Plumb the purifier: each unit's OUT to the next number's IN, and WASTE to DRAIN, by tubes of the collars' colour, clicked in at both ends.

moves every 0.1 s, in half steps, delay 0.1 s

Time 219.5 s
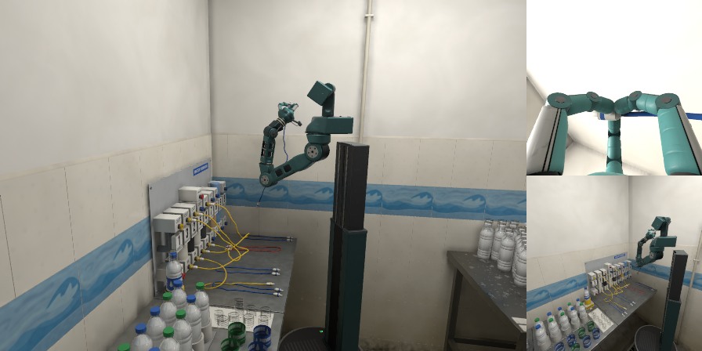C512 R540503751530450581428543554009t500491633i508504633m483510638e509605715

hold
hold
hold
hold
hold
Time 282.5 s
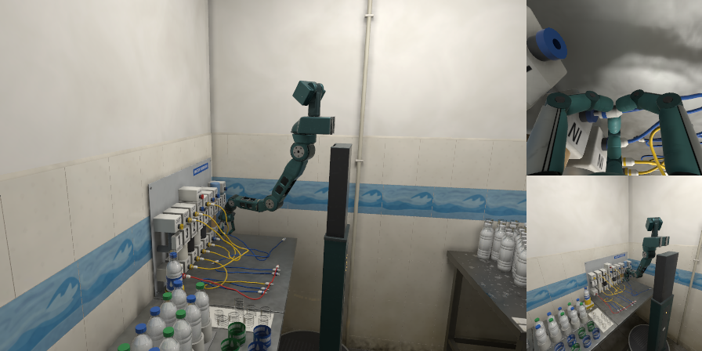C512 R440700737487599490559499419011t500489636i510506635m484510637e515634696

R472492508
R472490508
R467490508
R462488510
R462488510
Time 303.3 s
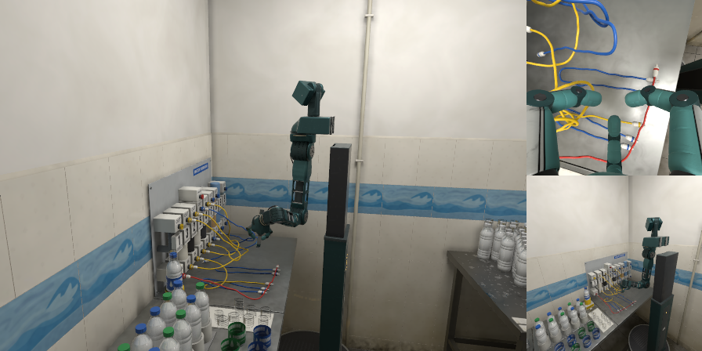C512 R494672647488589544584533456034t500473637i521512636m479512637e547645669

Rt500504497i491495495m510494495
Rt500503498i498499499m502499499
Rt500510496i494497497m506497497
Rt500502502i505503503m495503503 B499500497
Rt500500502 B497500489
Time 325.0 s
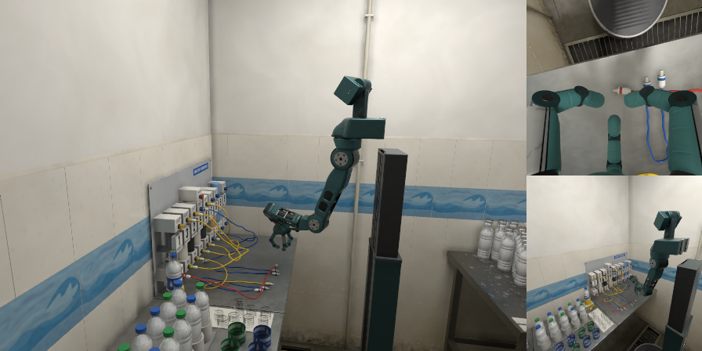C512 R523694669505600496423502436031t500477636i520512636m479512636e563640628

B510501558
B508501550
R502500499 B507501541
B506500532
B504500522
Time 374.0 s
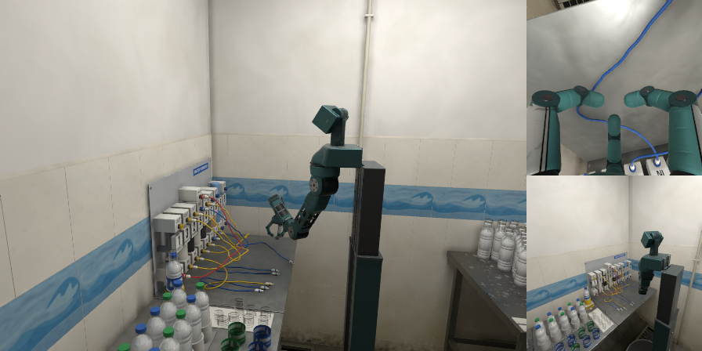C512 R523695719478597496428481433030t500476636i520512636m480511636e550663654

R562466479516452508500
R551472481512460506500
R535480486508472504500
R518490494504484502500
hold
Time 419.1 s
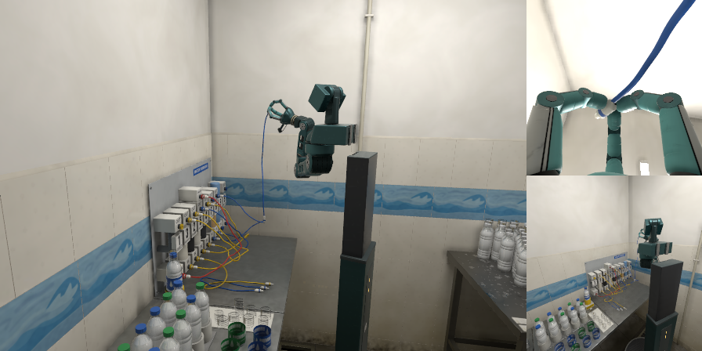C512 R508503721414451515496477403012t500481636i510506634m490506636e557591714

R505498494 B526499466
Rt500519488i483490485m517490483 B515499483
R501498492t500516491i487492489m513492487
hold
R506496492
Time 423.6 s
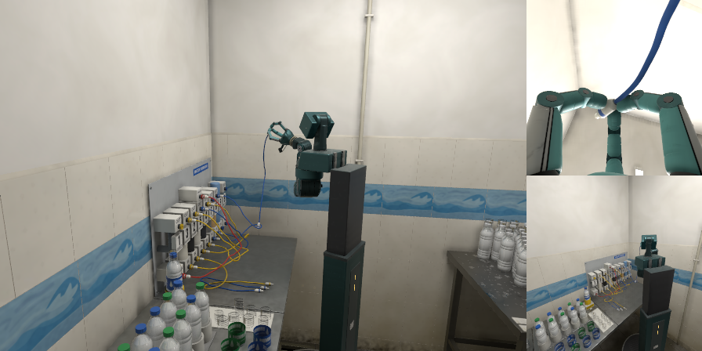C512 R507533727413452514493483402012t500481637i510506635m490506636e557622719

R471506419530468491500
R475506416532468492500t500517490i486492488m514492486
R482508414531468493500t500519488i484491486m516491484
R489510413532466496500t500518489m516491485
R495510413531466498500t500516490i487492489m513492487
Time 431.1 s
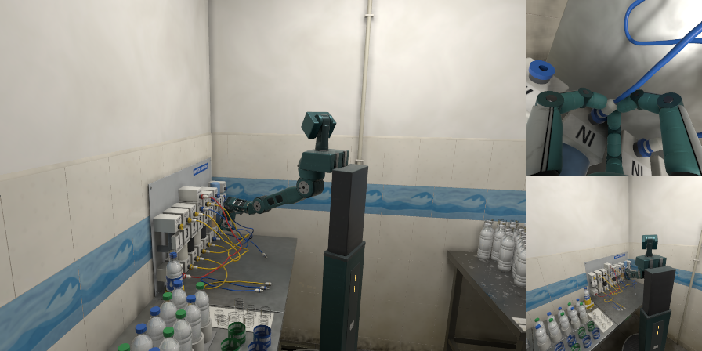C512 R442700758482597515500516401011t500481636i510506634m491505636e499636688

R487494501
R496496498
R503500497
R505500498
hold
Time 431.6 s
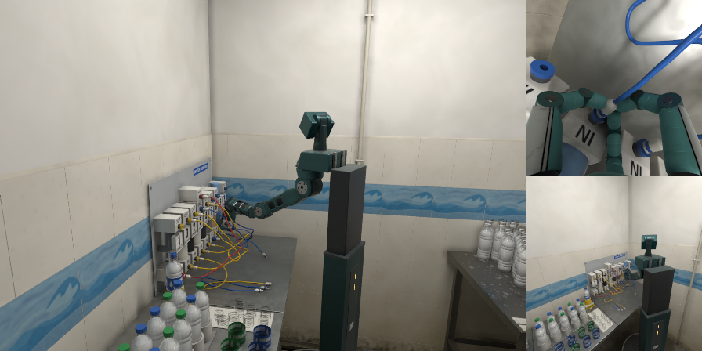C512 R442700758480597517500517401011t500481637i510506634m490505636e502643686

hold
hold
R501500498t500516491i487493489m512493487
Rt500505496i500500497m500500495
R502500501502500501500t500497500i509505502m491505500
Rt500496500i511506503m489506501
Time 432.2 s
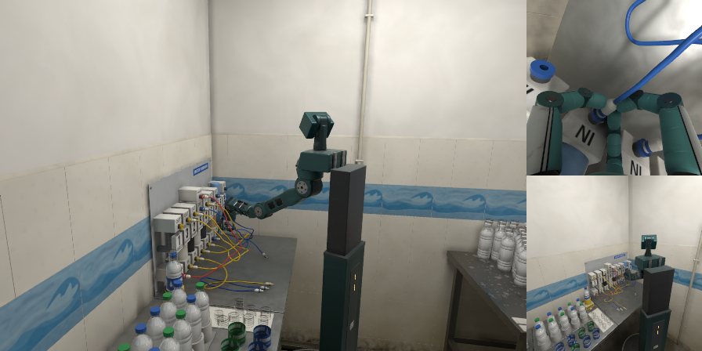C512 R442700758480597517500517401013t500480636i510506634m489506635e502643686

R501498503t500496500i512507503m489507501
R498494499i508505502m490506501
R499490497t500499500i502501500
R502484494t500501500i499499500m494503501
R506476492t500501500
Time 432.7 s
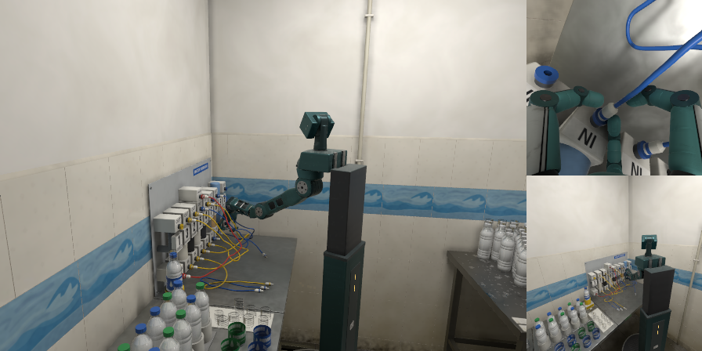C512 R444699759480597517500517401033t500476636i522513637m479512636e503644686

R514468486
R523466486i498499499m500500501
R522478494m503498500
Rm504498500
hold
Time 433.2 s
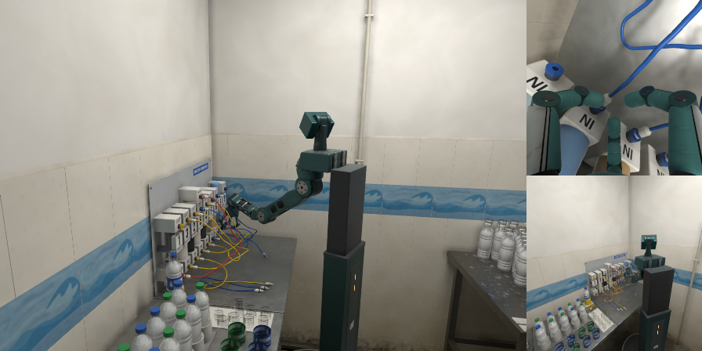C512 R447693757479596517500518402032t500477636i520512637m477513637e506649684

Rm502499500
hold
R501500498
R513494501496502500500
R532482507488504504500
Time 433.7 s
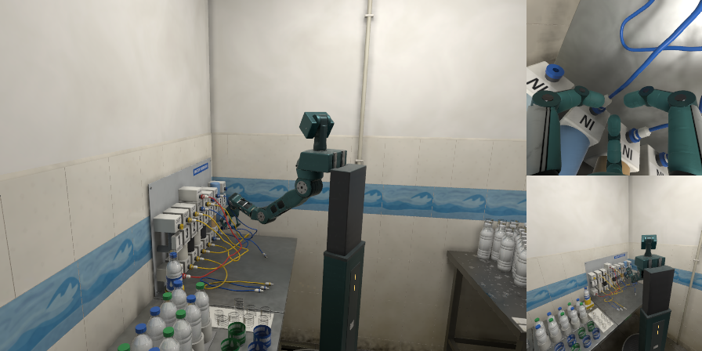C512 R447693757480596517500517402030t500477636i520511636m480512637e506649684

R556462511480508511500
R576446510473508517500
R589434505471508523500
R591428499471506527500
R589428490473504532500
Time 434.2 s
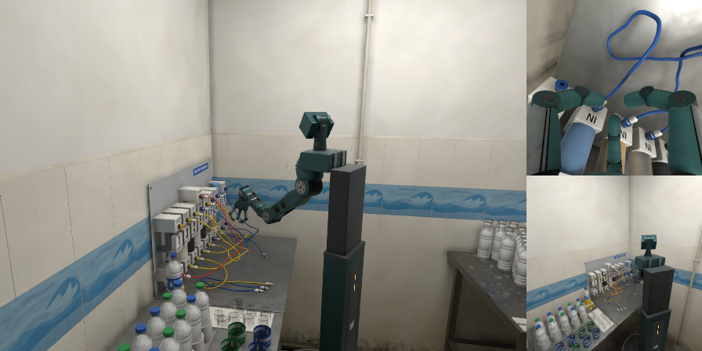C512 R464681758467594500493498400030t500477636i520511636m480512637e518652691

R586426482475504535500
R586430471476504536500
R583432461478506536500
R574438447475510539500
R561446428472514540500
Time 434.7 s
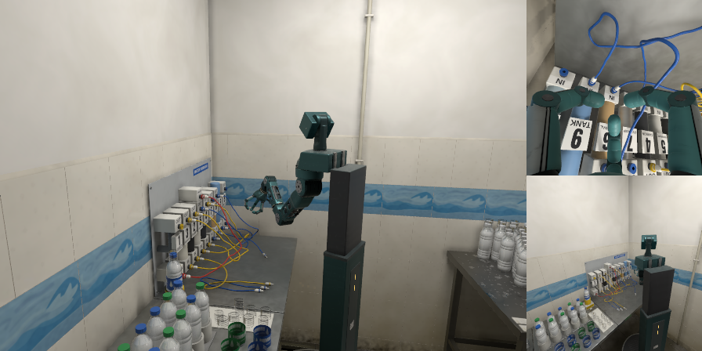C512 R485663750439578486492476403030t500477636i520511636m480512637e536658694

R541462422472514536500
R520480432476510527500
R503492456482506516500
hold
R499500497
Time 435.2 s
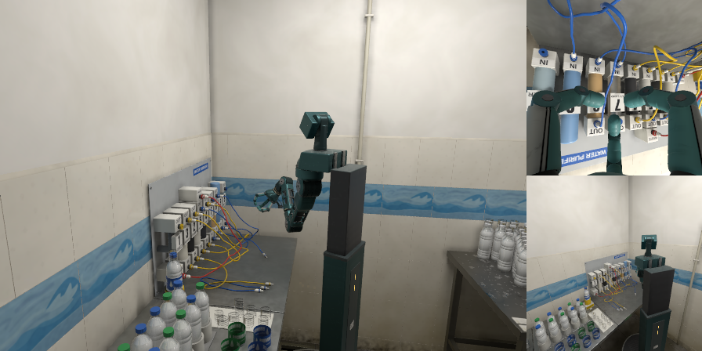C512 R491655734421558480491457410030t500477636i520511636m480512637e544664688

hold
hold
R500496500
R498488499e500488500
R498476499e500474500
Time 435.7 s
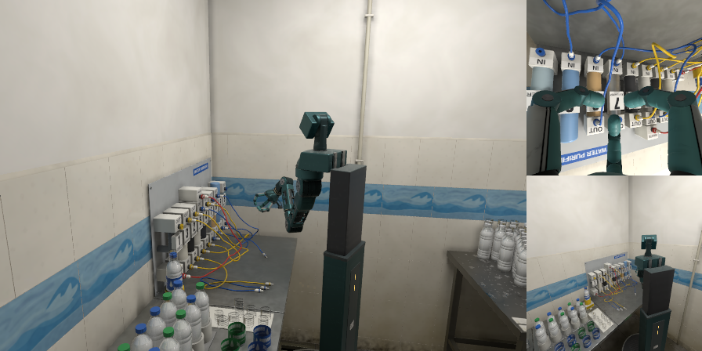C512 R491655734421558480491457410030t500477636i520511636m480512637e544663689

R500462500e500462500
R501450498e498454504
R501446498e500450506
R500448500e498452504
R499454502e499454502
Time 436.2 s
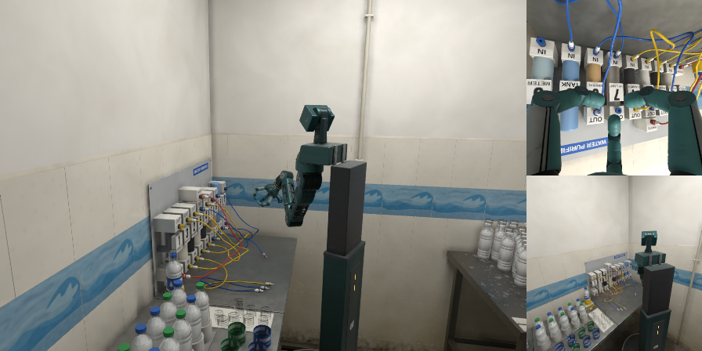C512 R491643734421558479491456410030t500477636i520511636m480512637e544652689

R499456502e500456500
R500458500e500456500
R500456500e500458500
R501458498e500458500
R500458500e500458500
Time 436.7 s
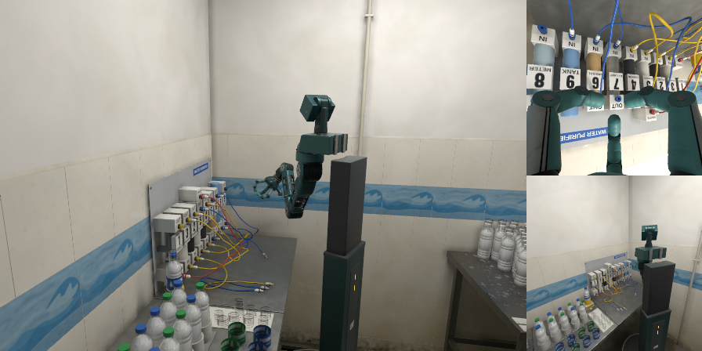C512 R491632735421558480491456410030t500477636i520511636m480512637e544641690

R500458500e500458500
R500460500e501458498
R500458500e501458498
R500458500e501458498
R500466500e500460494
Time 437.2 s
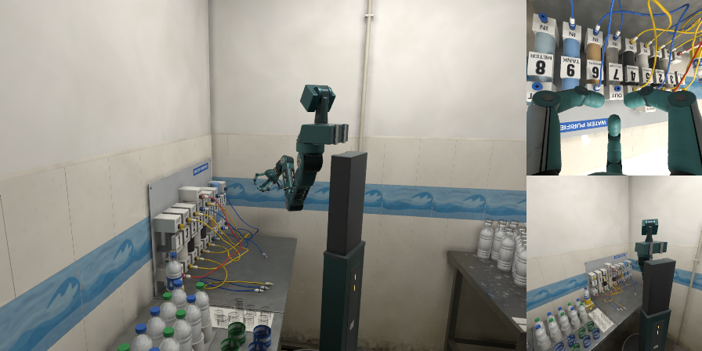C512 R491621735421558480491457410030t500477636i520511636m480512637e544630689

R500480500e501472492
hold
hold
hold
hold
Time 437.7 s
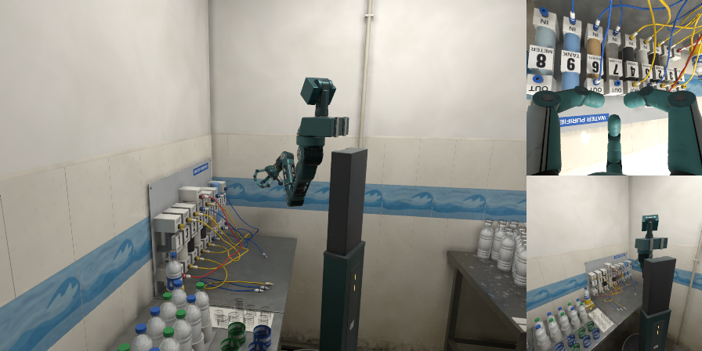C512 R491618734421558480491456410030t500477636i520511636m480512637e544627688

hold
R495500472491502505500
R486504440482506512500
R471512410472508514500
R459518392467506517500
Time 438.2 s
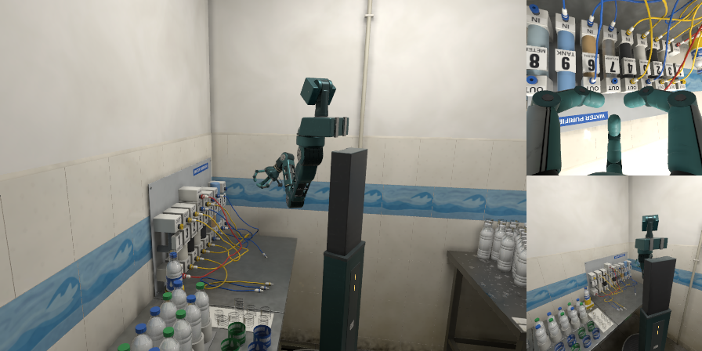C512 R489618727417552478491449414030t500477636i520511636m480512637e544631682

R450522381464506513500
R447522383463506511500
R448522385465504507500
R450524386464504504500
R451522384465504501500
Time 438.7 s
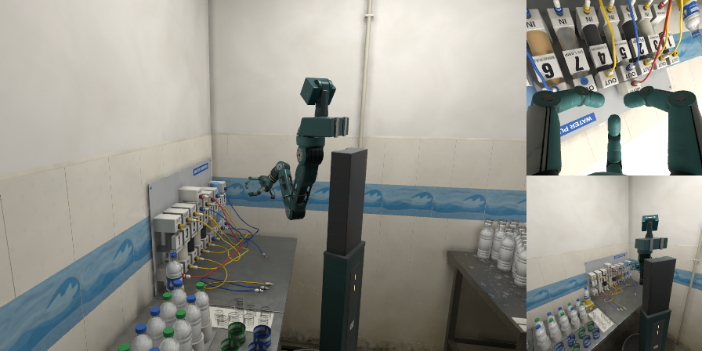C512 R476623697412535469493425435030t500477636i520511636m480512637e543640662

R454520383464504498500
R458520383465504496500
R461520380464504493500
R465518377465506490500
R469518377464506487500
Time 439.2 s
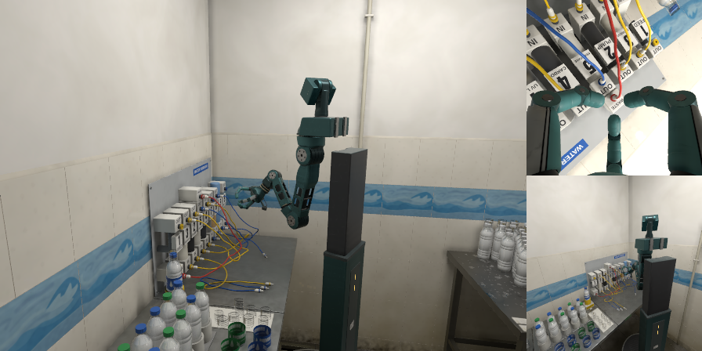C512 R464628667411527463488408462030t500477636i520511636m480512637e546644645

R476518375465506485500
R480518377466506482500
R487522375468508478500
R493524376469510476500
R504530376470514472500
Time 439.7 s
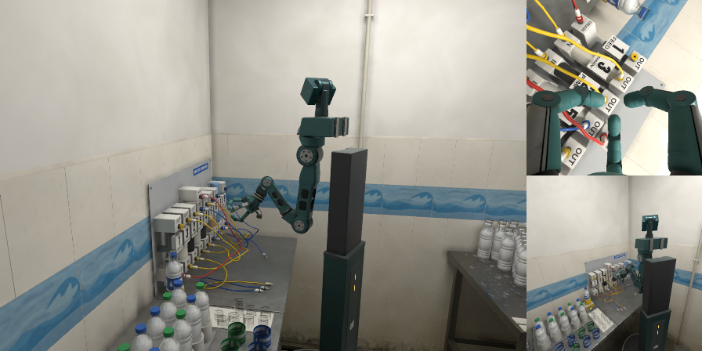C512 R459634634412529462472404492030t500477636i520511636m480512637e550645638

R514536378472516469500
R526548385476518464500
R535560395480520459500
R546572411484524454500
R555584430490530452500
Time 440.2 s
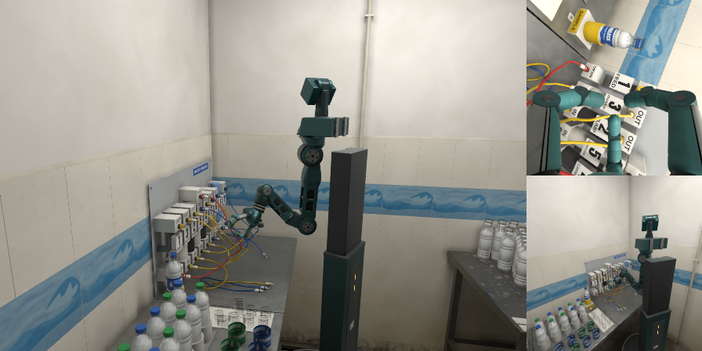C512 R464646605418548469446418519030t500477636i520511636m480512637e554645636

R560596456499534452500
R562604476504534450500
R560608497509536452500
R558608511513536453500
R554610521515536454500
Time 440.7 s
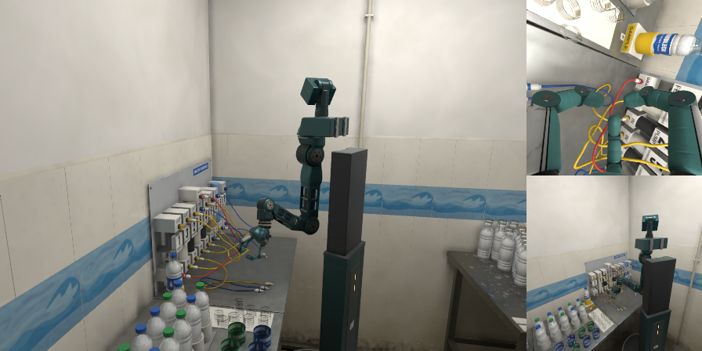C512 R480673598438578493426445538030t500477636i520511636m480512637e556645637

R552610526517536453500
R549610529519538454500
R546604530519536456500
R537586526514530462500
R525560517510522472500
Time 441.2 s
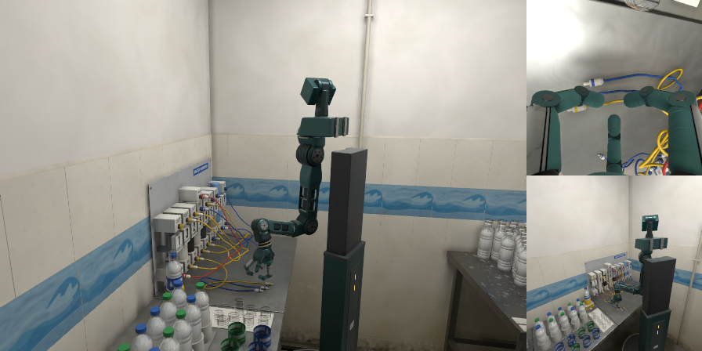C512 R494701605476595521424469557030t500477636i520511636m480512637e552645635

R514530508504512484500
R506510502
hold
hold
hold
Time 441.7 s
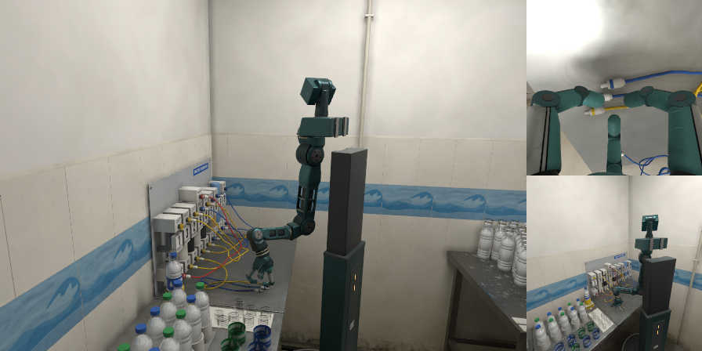C512 R497707607487596525426474562030t500477636i520511636m480512637e550645634

hold
R497500501
hold
hold
hold
R493516501492500488500
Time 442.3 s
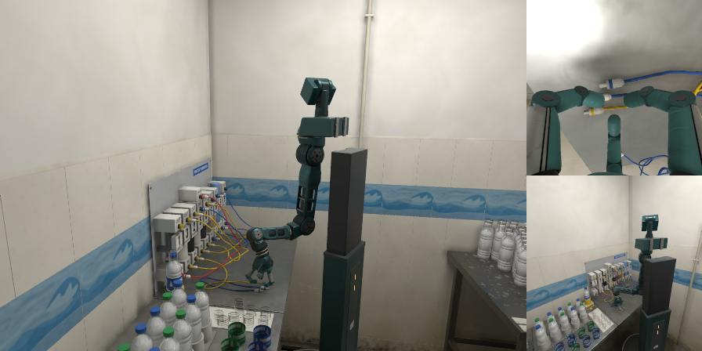C512 R497707607487596524426474562030t500477636i520511636m480512637e550645634

R485530500481502477500
R479538498476504470500
R481538499476504470500
R489536500479504474500
R497532501481502479500
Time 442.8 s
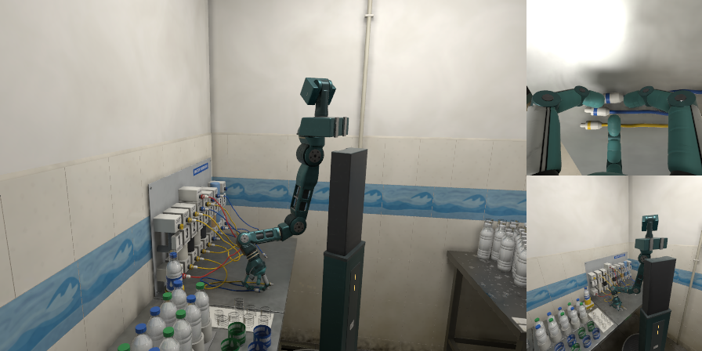C512 R494716607510599506425504566030t500477636i520511636m480512637e537643631

R502524501486502486500
R503514499492502492500
R502506501497500497500
R500502500
R500502500500500500500
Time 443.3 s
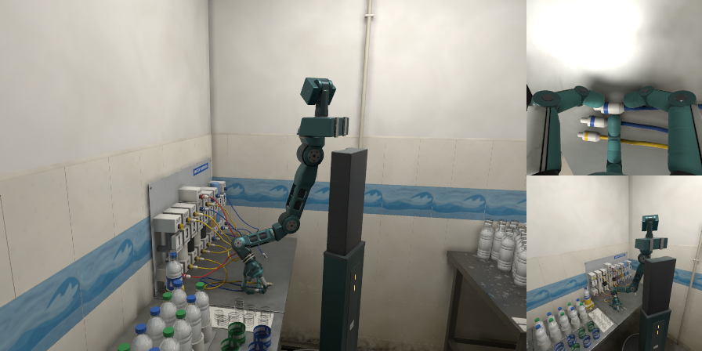C512 R494719606518598499426514566030t500477636i520511636m480512636e531642631

hold
hold
R500500500
Rt500502500i498499500m502499500
R500502500t500504500i496498500m504498500
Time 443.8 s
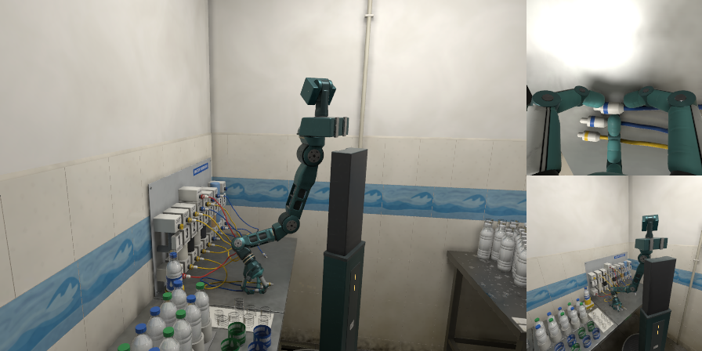C512 R494719606517598499426514566029t500477636i519511636m480511636e532642631

Rt500504500i496498500m504498500
Rt500504500i496498500m504498500
Rt500504500i496498500m504498500
Rt500501500i496498500m501499500
Rt500498500i495497500m499500500
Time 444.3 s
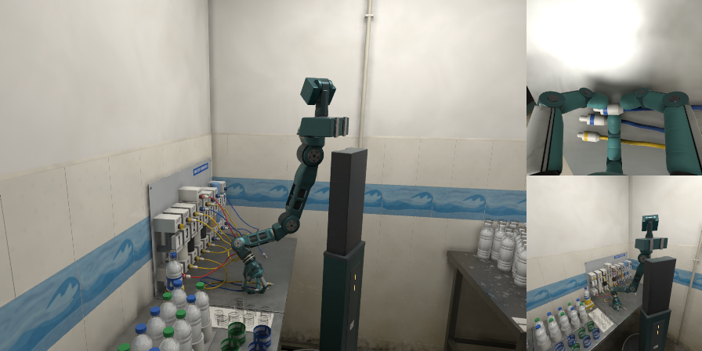C512 R494719606517598499426513566019t500482637i515508637m484509636e531642631

Rt500503498i496498497m504498498
Rt500510494i488493490m513492491
Rt500516489i482490483m520488484
Rt500517488i481489482m523487481
R500502500i482490484m524486481
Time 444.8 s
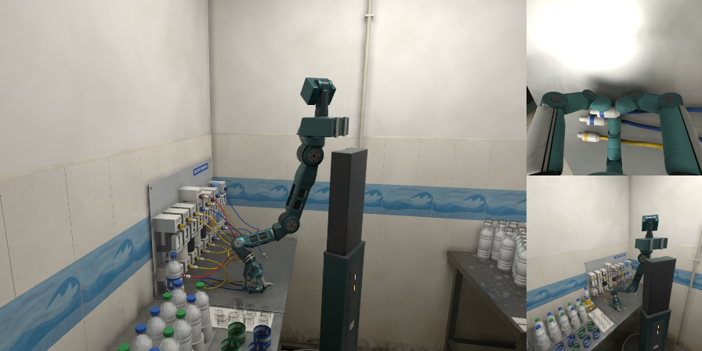C512 R494719606517598499426513566011t500488634i509505633m484509635e532642631

Rt500513490
R500504500t500513490i483490485
Rm525486482
Ri482490484
R500504500
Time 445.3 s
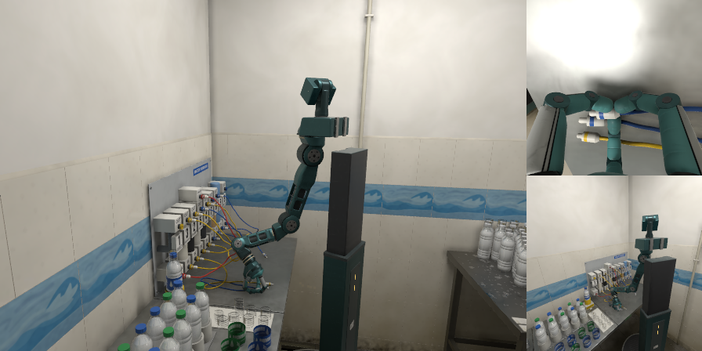C512 R494720606517598499426513566010t500489634i508505634m483510635e531641631

hold
hold
hold
hold
hold
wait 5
